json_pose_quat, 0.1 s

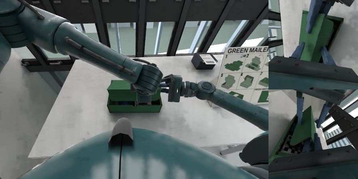R 425 -118 140, 33 93 -17, 49 -1 87, 8. L 405 -64 148, 54 -4 -84, -84 5 -54, 55. Base. Head -5 50. Camera 106 -7 512, 64 -6 -77, -9 -100 0
{"right": {"position": [0.425, -0.118, 0.140], "rotation": [0.048, -0.307, -0.702, -0.641], "gripper": 0.008}, "left": {"position": [0.405, -0.064, 0.148], "rotation": [0.194, -0.655, 0.700, -0.207], "gripper": 0.055}, "base": [0.000, 0.000, 0.000], "head": [-0.086, 0.873]}

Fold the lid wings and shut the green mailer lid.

{"right": {"position": [0.417, -0.116, 0.126], "rotation": [0.007, -0.264, -0.706, -0.658], "gripper": 0.000}, "left": {"position": [0.400, -0.063, 0.136], "rotation": [0.208, -0.654, 0.692, -0.222]}}
